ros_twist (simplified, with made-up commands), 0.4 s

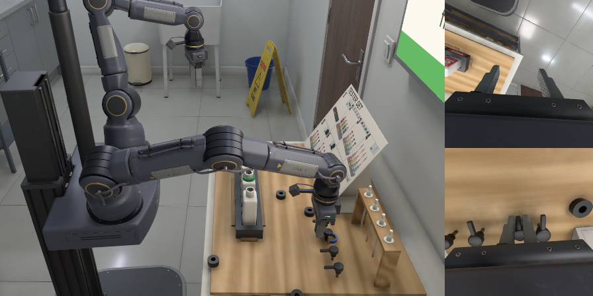R 652 -241 45, -1 0 -100, 11 99 0, 13. L 320 328 295, 0 0 -100, -23 97 0, 67. Base. Camera 292 -1119 907, 7 84 -53, 100 -9 0

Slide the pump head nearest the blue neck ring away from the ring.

right_twist: {linear: {x: 0.000, y: 0.001, z: 0.007}, angular: {x: 0.00, y: 0.00, z: 0.00}}
right_gripper: {position: 0.000}
left_twist: {linear: {x: 0.000, y: 0.000, z: 0.000}, angular: {x: 0.00, y: 0.00, z: 0.00}}
left_gripper: {position: 0.067}
cmd_vel: {linear: {x: 0.000, y: 0.000}, angular: {z: 0.000}}
